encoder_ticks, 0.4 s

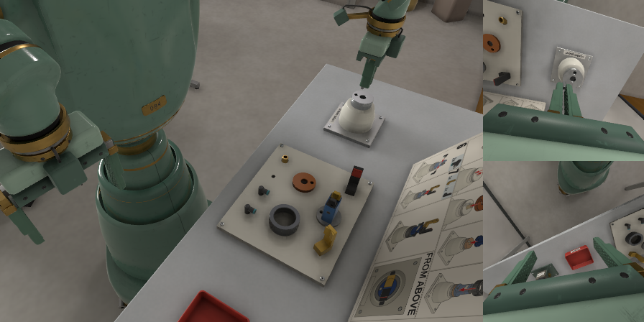R joints 111 64 -102 135 128 -105 103, 348 -250 226, 0 0 -100, 0 100 0, 110. L joints 75 72 -76 111 114 -104 84, 421 376 142, 0 0 -100, -23 97 0, 6. Torso joints 336. Base. Camera 703 -303 635, -47 48 -74, 71 70 0
3311,2779,893,3584,3505,857,3218,110,2900,2873,1183,3315,3345,867,3004,6,336,0,0,2048

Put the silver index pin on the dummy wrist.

3312,2779,893,3584,3505,857,3219,110,2862,2887,1186,3269,3306,917,2925,0,336,0,0,2048
